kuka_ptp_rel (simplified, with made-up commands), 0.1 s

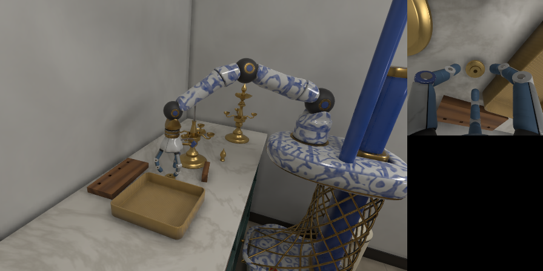R joints -18 67 21 62 -21 53 -50, 585 304 48, 0 5 -100, 1 100 5, 62, tips 0 -39 147, 34 20 147, -34 20 147. Torso joints 575. Base. Camera 203 1038 555, 30 -87 -39, -93 -35 7

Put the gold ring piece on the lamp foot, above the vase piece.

GRIP(62.3)
